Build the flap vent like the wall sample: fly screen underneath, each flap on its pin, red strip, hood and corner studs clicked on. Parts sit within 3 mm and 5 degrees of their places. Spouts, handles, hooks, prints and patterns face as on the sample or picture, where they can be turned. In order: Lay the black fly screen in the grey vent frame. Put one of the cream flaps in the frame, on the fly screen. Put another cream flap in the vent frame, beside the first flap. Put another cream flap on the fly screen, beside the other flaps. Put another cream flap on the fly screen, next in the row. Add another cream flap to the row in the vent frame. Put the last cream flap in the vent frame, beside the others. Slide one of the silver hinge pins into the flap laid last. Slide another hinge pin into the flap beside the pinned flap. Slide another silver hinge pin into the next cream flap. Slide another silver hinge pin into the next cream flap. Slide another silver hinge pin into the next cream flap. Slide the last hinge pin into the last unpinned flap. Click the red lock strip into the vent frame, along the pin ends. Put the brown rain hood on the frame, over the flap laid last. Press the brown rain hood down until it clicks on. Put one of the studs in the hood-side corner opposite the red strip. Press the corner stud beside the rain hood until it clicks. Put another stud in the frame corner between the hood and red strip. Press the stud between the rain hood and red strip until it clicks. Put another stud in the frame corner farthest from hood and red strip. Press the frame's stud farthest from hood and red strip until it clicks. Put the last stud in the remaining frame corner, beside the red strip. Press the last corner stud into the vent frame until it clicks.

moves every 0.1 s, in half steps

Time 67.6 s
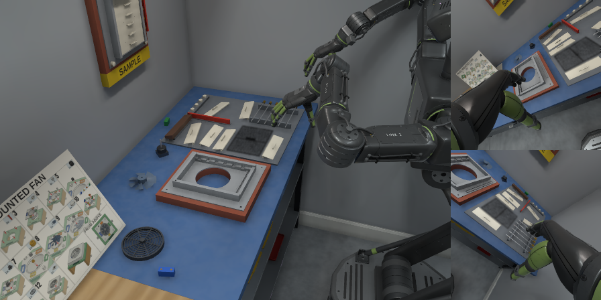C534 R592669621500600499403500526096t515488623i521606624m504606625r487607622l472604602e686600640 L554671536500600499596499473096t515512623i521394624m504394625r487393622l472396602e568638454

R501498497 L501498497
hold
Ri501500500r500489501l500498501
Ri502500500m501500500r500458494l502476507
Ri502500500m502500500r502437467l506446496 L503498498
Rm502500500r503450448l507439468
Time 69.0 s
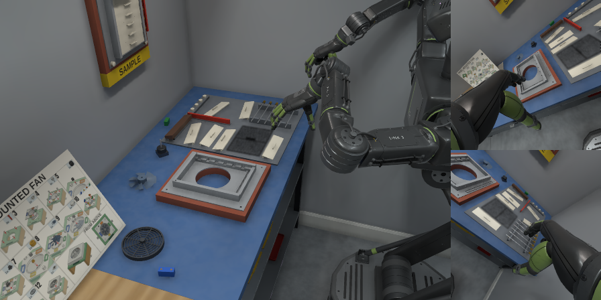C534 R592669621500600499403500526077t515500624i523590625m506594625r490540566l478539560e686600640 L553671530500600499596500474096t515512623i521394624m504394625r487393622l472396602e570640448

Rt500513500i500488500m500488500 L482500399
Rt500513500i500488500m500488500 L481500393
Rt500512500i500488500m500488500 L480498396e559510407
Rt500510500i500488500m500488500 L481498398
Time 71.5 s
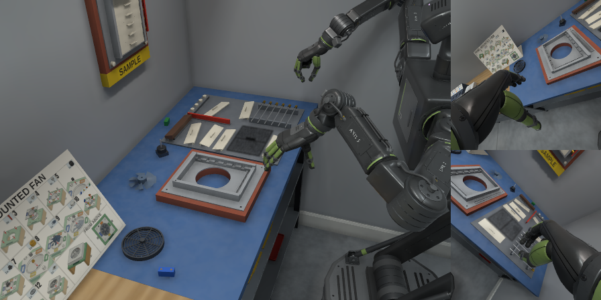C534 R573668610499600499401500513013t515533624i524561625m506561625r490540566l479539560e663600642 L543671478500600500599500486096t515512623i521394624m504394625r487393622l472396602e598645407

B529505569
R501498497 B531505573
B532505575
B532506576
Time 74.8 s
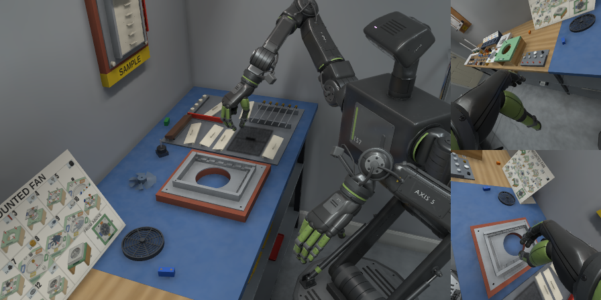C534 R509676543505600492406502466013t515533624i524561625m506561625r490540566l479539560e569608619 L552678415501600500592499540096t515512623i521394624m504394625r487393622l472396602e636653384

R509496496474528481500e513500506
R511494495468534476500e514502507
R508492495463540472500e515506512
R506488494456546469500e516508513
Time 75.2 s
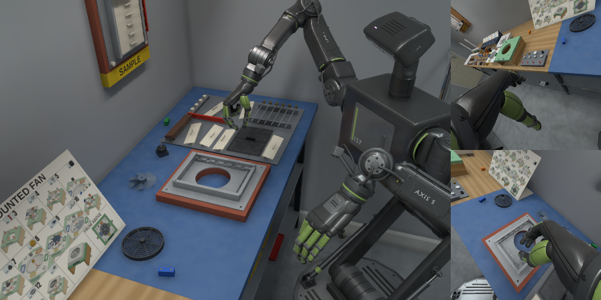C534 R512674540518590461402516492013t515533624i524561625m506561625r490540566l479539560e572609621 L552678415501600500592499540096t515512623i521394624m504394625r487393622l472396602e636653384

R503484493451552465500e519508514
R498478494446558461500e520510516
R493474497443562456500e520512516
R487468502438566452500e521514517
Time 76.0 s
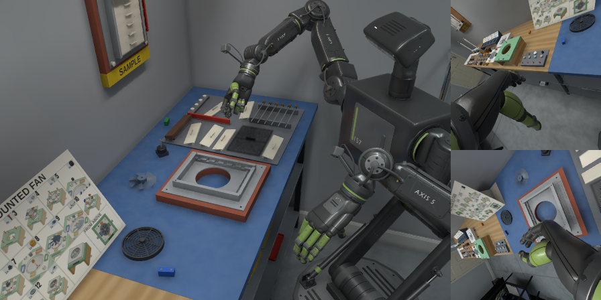C534 R502658542476508403461591517013t515533624i524561625m506561625r490540566l479539560e582615628 L552678415501600500592499540096t515512623i521394624m504394625r487393622l472396602e636653384

R451470553415580431500
R450478566410580428500
R451488575405580424500
R455502584401580421500
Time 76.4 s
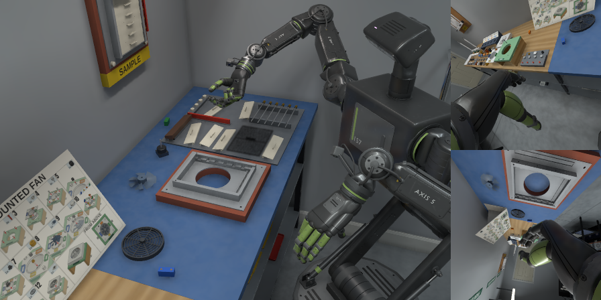C534 R489653558421481442510590457013t515533624i524561625m506561625r490540566l479539560e587620632 L552678415501600500592499540096t515512623i521394624m504394625r487393622l472396602e636653384

R459518591397578419500
R467532593392576418500
R476542592388576420500
R485542591391576428500
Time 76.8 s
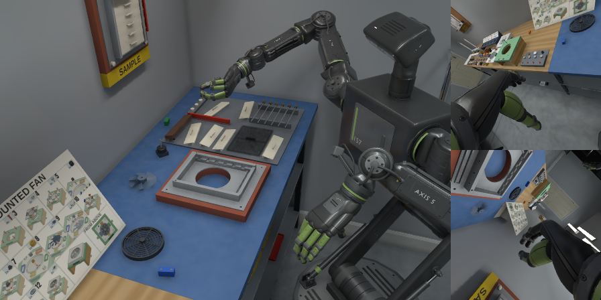C534 R481663581401516501503520402013t515533624i524561625m506561625r490540566l479539560e591627636 L552678415501600500592499540096t515512623i521394624m504394625r487393622l472396602e636653384

R492534591397574441500
R502530592405574450500
R512534585411572451500
R524546573413568451500e534542511
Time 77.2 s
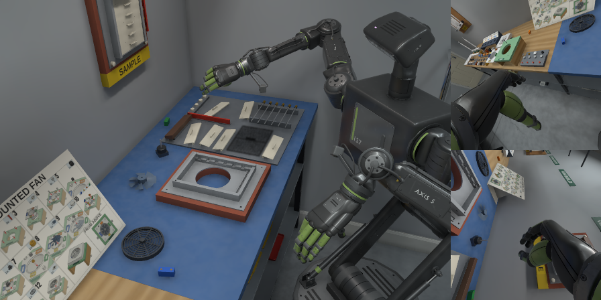C534 R483673602425562521447462424013t515533624i524561625m506561625r490540566l479539560e598636639 L552678415501600500592499540096t515512623i521394624m504394625r487393622l472396602e636653384

R531556559416562452500e531548511
R535560554436554453500e525550510
R537560557473538455500e517550508
R539554553503516457500e509544506
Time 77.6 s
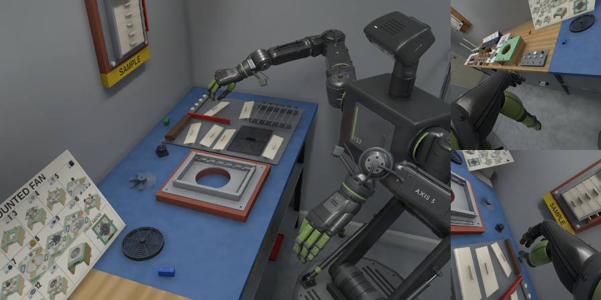C534 R492687614458589515414465463013t515533624i524561625m506561625r490540566l479539560e604646641 L552678415501600500592499540096t515512623i521394624m504394625r487393622l472396602e636653384

R543548541514498460500e502536503
R546542527514486462500e501530502
R548536512509478463500e497530502
R549530499504472466500e497530502
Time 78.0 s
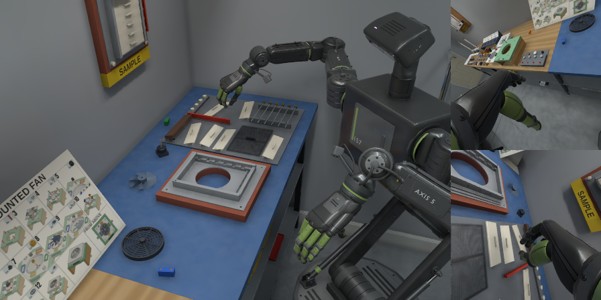C534 R502696619479596519412491453013t515533624i524561625m506561625r490540566l479539560e604654642 L552678415501600500592499540096t515512623i521394624m504394625r487393622l472396602e636653384

R549522492499468469500e496526501
R548516485497466473500e493526500
R545508480496462479500e496522501
R542504480494462483500e493520500
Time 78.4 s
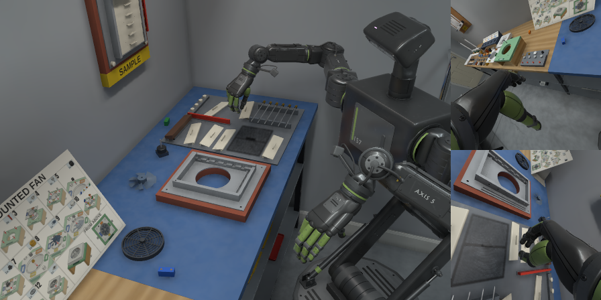C534 R514700616495599514430506428013t515533624i524561625m506561625r490540566l479539560e604659642 L552678415501600500592499540096t515512623i521394624m504394625r487393622l472396602e636653384

R537500480491464487500e497520499
R533496478489466490500e497520499
R528494481490468492500e493512500
R526494485491472494500e490514499
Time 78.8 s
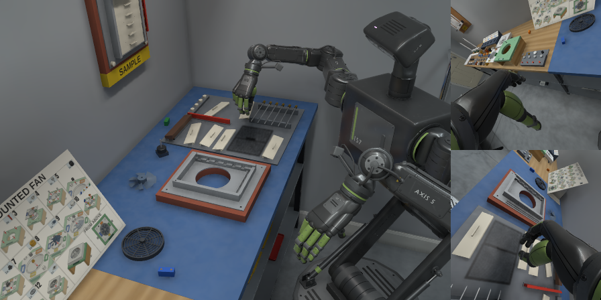C534 R521700612499600506451504413013t515533624i524561625m506561625r490540566l479539560e603663642 L552678415501600500592499540096t515512623i521394624m504394625r487393622l472396602e636653384

R520490487492476498500
R515494490492482498500
R512496492494488499500
R506496494497492499500
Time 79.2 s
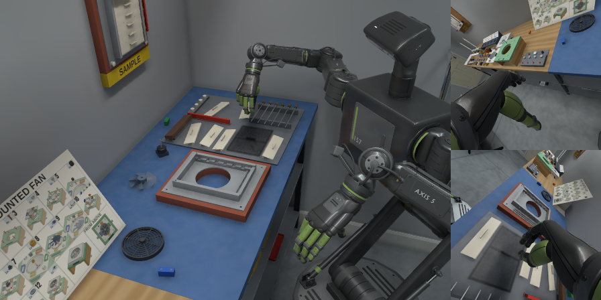C534 R524699610499600500462500407013t515533624i524561625m506561625r490540566l479539560e603665642 L552678415501600500592499540096t515512623i521394624m504394625r487393622l472396602e636653384

R502496496
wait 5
R499498498
hold
hold
R499516496
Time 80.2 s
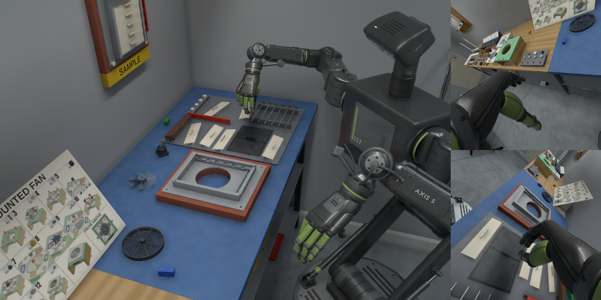C534 R524699609500600500463500407013t515533624i524561625m506561625r490540566l479539560e602665642 L552678415501600500592499540096t515512623i521394624m504394625r487393622l472396602e636653384

R498534497500498500500
R498546497
R496554498e502510499
R498560497500498500500e502514499
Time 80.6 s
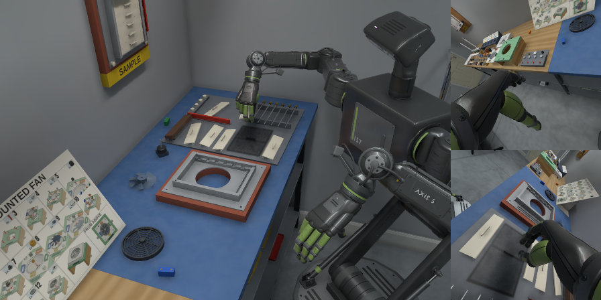C534 R524709609500600500464500407013t515533624i524561625m506561625r490540566l479539560e603666642 L552678415501600500592499540096t515512623i521394624m504394625r487393622l472396602e636653384

R498558497
R498548497
R499538498
R499520498
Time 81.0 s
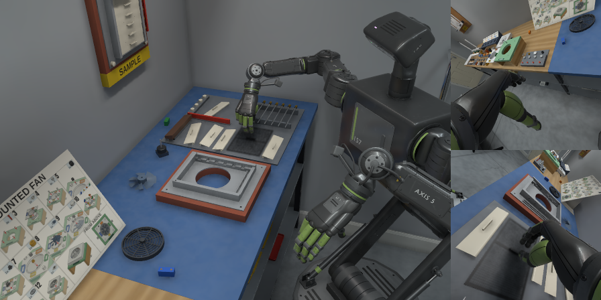C534 R523720608500600500465500406013t515533624i524561625m506561625r490540566l479539560e602667642 L552678415501600500592500540096t515512623i521394624m504394625r487393622l472396602e636653384

hold
hold
R502498499
hold
R500504500
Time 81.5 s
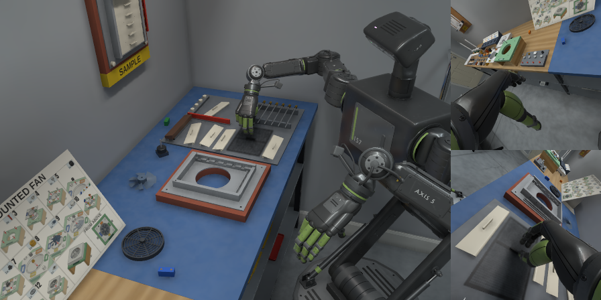C534 R523721609500600500465500406013t515533624i524561625m506561625r490540566l479539560e602667642 L552678415501600500592499540096t515512623i521394624m504394625r487393622l472396602e636653384

R500516500
R500526500501500502500
R500530500
R502526499
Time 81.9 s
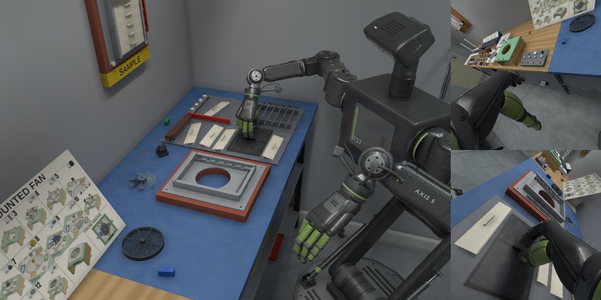C534 R523726609499600500465500406013t515533624i524561625m506561625r490540566l479539560e602668642 L552678415501600500592499540096t515512623i521394624m504394625r487393622l472396602e636653384

R502518499
R500510500
R500506500
hold
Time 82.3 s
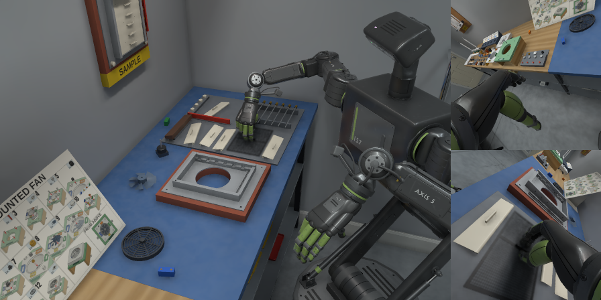C534 R523729609499600500465500406013t515533624i524561625m506561625r490540566l479539560e602668642 L552678415501600500592499540096t515512623i521394624m504394625r487393622l472396602e636653384

hold
hold
Rt500503500i500496500m500496500
hold
Rt500503500i500496500m500495500
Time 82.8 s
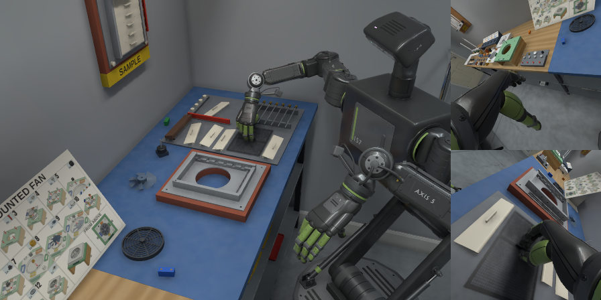C534 R523729609499600500465500406007t515535624i524558625m506558625r490540566l479539560e602668642 L552678415501600500592499540096t515512623i521394624m504394625r487393622l472396602e636653384

Rt500503500i500495500m500495500
Rm500495500
Rt500503500i500495500m500495500
Rt500501500i499499500m500500499
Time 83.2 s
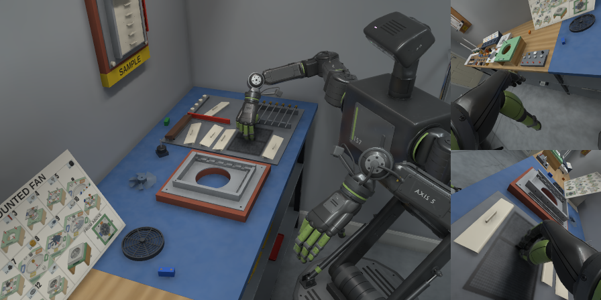C534 R523729609499600500465500406002t515537624i524553626m506553626r490540566l479539560e602668642 L552678415501600500592499540096t515512623i521394624m504394625r487393622l472396602e636653384

Rt501507498i499498499m500498498r500500499l500500499
R499500498t502512495i498496497m500496497r500500497l501500497
Rt502513495i499494497m500494497
R499490498i499493498r500500497l501501497
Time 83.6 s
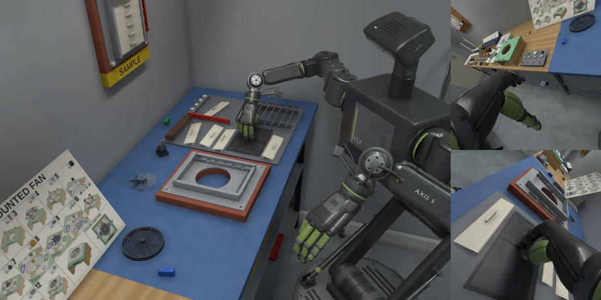C534 R523729609499600500465500406000t515539623i524554625m507554624r490540563l479539557e601668642 L552678415501600500592499540096t515512623i521394624m504394625r487393622l472396602e636653384

R502472499r500500497l501500497
R497450492500502500500r500500497l500500498e504500499
R491430482500510500500r500500497l500500498e507498500
R480432463499524503500
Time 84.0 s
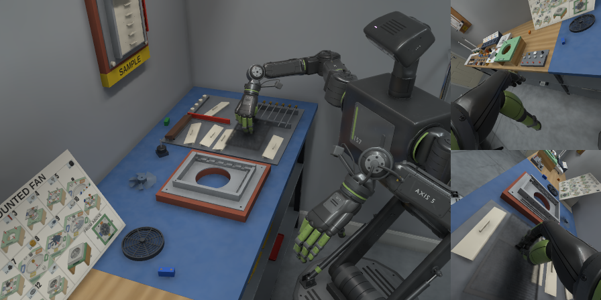C534 R522718606498600500459500409000t515539623i524553625m507554624r491540560l479539554e602668641 L552678415501600500592499540096t515512623i521394624m504394625r487393622l472396602e636653384

R468454437499540503500r500501497l500501498
R459472419499552503500
R456482414501556504500e466478503
R458488413501556504500i498494497r499501499l500501499e452480503
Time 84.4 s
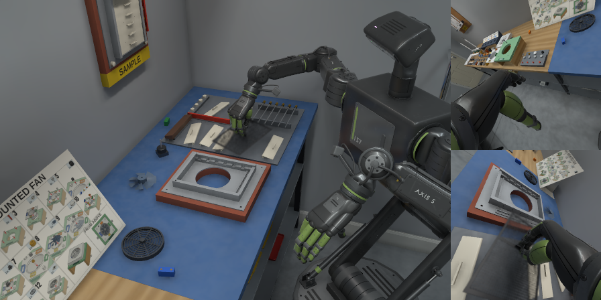C534 R513712590497600502428499430000t515539623i524553625m507554624r491541558l479540552e598663642 L552678415501600500592499540096t515512623i521394624m504394625r487393622l472396602e636652384

R460488416501552504500e435488499
R461488418499552503500
R458486417499554506500m499494498r500501499l500501499
R457488416501556504500
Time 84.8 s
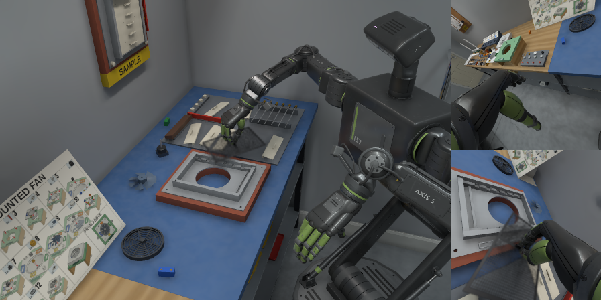C534 R504710572495600504407497463000t515539623i524553625m507553625r490542557l478542551e580660641 L552678415501600500592500540096t515512623i521394624m504394625r487393622l472396602e636653384

R453486414501558504500
R452486412502560506500
R454486411502560503500
R455488410502558503500
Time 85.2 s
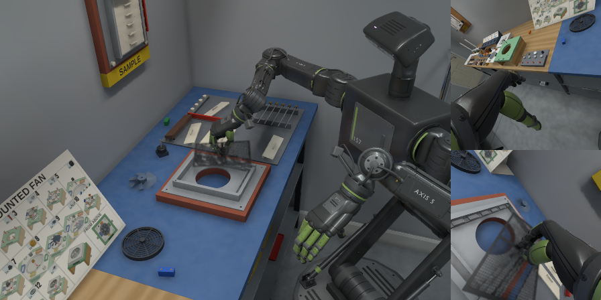C534 R494707553495600507400495506000t515539623i524553625m506553625r490542556l478542551e547656625 L552678415501600500592499540096t515512623i521394624m504394625r487393622l472396602e636653384

R460500416502554503500e382484378
R466512426504548502500e410490387
R479524454501530502500e448504424
R494530480501512502500e478510462
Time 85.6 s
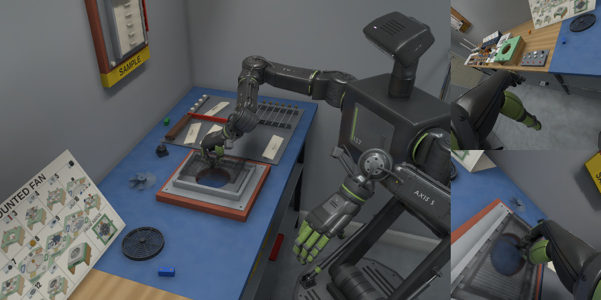C534 R488711540496599510406493534000t515539623i524553625m506553625r490542556l478542551e528655602 L552678415501600500592499540096t515512623i521394624m504394625r487393622l472396602e636652384

R501520497500504500500
hold
R501498502
hold
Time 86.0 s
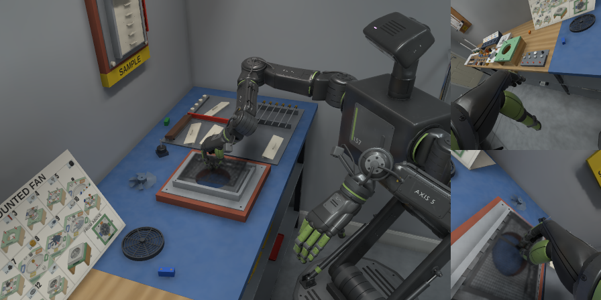C534 R488713540496599510407493535000t515539623i524553625m506553625r490542556l478542551e527655601 L552678415501600500592499540096t515512623i521394624m504394625r487393622l472396602e636653384

hold
hold
R502498503
hold
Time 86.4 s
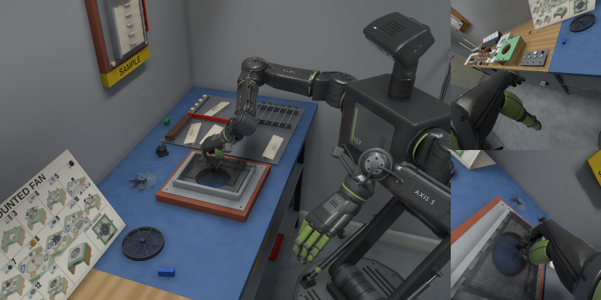C534 R488713540497599510407493535000t515539623i524553625m506553625r490542556l478542551e527656601 L552678415501600500592499540096t515512623i521394624m504394625r487393622l472396602e636653384

Rt500511496i499494498r500501499
hold
hold
R502508503507500503500
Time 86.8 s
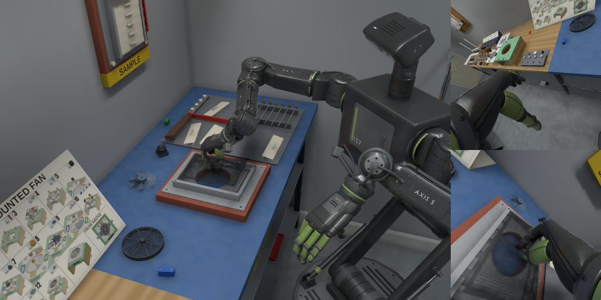C534 R487713540496599511407493535000t515539623i524553625m506553625r490543556l478542551e527656601 L552678415501600500592499540096t515512623i521394624m504394625r487393622l472396602e636653384

R502516503509502503500
R501520502507502503500
R501518502
R501514502
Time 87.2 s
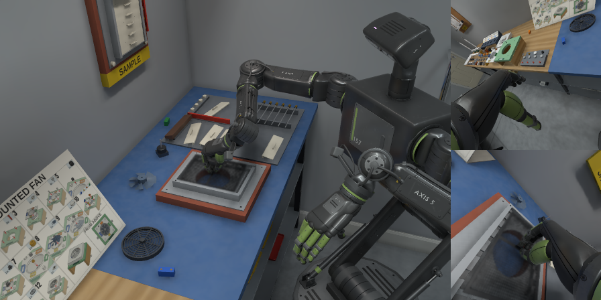C534 R487718541495599515407490535000t515539623i524553625m506553625r490543556l478542551e526657599 L552678415501600500592499540096t515512623i521394624m504394625r487393622l472396602e636653384

R500512500
R497508499
R496504498
R498502497
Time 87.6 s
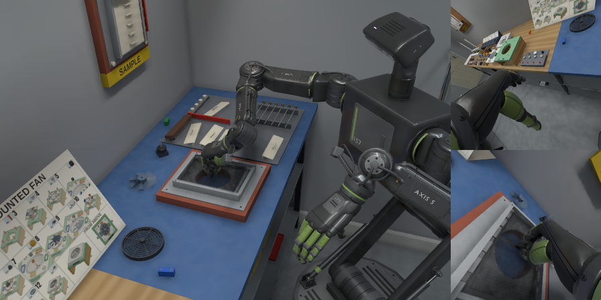C534 R487720540495599515407490535000t515539623i524553625m506553625r490543556l478542551e525658598 L552678415501600500592499540096t515512623i521394624m504394625r487393622l472396602e636653384

R500502500
R501504502496500501500
R502506503492500503500
R505506504491500504500
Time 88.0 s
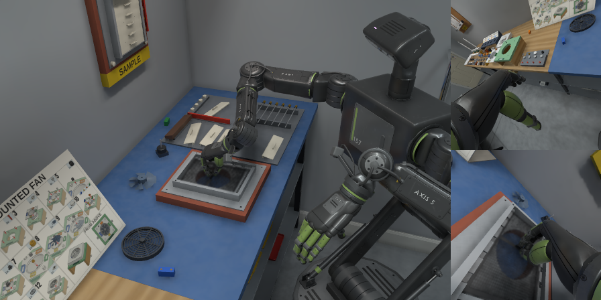C534 R487721540494599512407490536000t515539623i524553625m506553625r490543556l478542551e526659599 L552678415501600500592499540096t515512623i521394624m504394625r487393622l472396602e636653384

R505506504492500503500
R502504503495500503500
R501504502497500502500
hold
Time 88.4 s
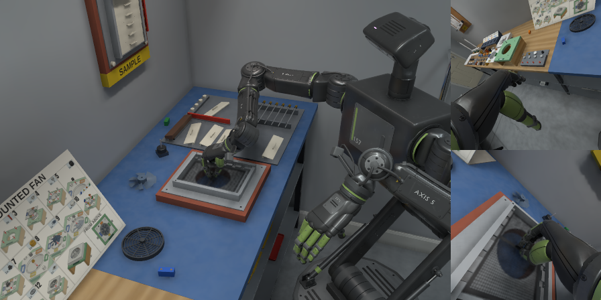C534 R487723540492599508407490536000t515539623i524553625m506553625r490543556l478542551e527660601 L552678415501600500592499540096t515512623i521394624m504394625r487393622l472396602e636653384

hold
Rt501508497i499496498m499495497
Rt500503499i500499499m500498499
Rt500499500i500501500m500501500
R503496501t500497500i500503500m500504500
R501482502t500496500i500505500m500505500
R500464507i500504500
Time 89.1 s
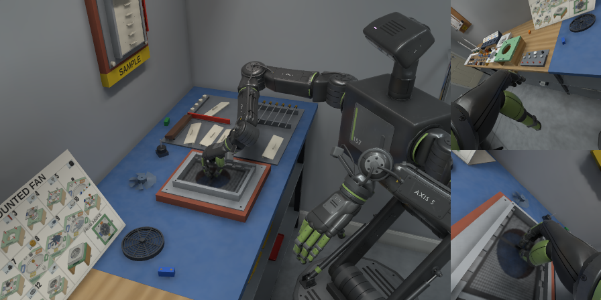C534 R487722540492599508407490536004t515536623i524555625m506556625r490543556l478542551e527660602 L552678415501600500592499540096t515512623i521394624m504394625r487393622l472396602e636653384

R494456530498498497500t500499500i500505500m500504500r500499502l500499501
R483460559498494494500t500499500r500498506l501498505e538480559
R475476583497492492500r500499504l500498504e551486572
R472492597496492491500t500499501r500498504l501498504e560494570
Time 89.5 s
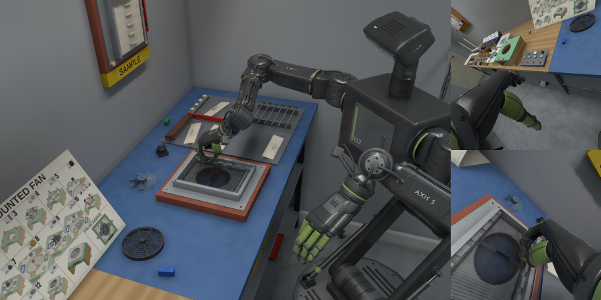C534 R483714552496600506406494533012t515534623i524561625m506560625r490541560l478540555e535656613 L552678415501600500592499540096t515512623i521394624m504394625r487393622l472396602e636652384

R472498600495494489500t500499501r500499505l501498503
R471500598496492491500l501499503
R471498598496492491500
R472498600496492491500r500500502l500500501
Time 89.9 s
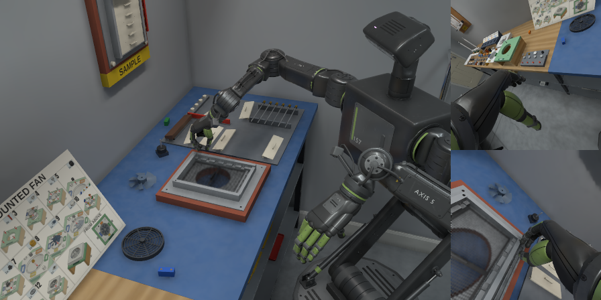C534 R477714573504600503404503527013t515533624i524561625m506561625r490540565l479538558e547657625 L552678415501600500592499540096t515512623i521394624m504394625r487393622l472396602e636653384

R472498600496492491500l500500501
R471500598496492491500
R471500598496492491500l500501501
R472498600496492491500
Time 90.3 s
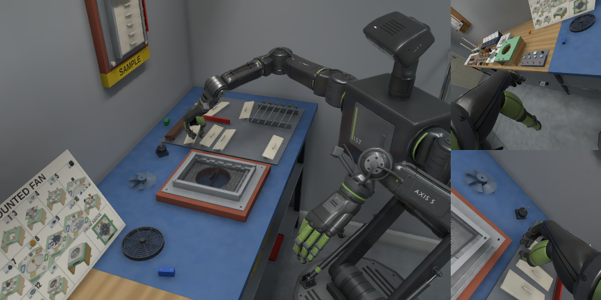C534 R470715595512599500403511521013t515533624i524561625m506561625r490540566l479539559e554658630 L552678415501600500592499540096t515512623i521394624m504394625r487393622l472396602e636653384

R474498598497492492500
R474500596497492492500
R472506590497492492500
R476512580497494492500
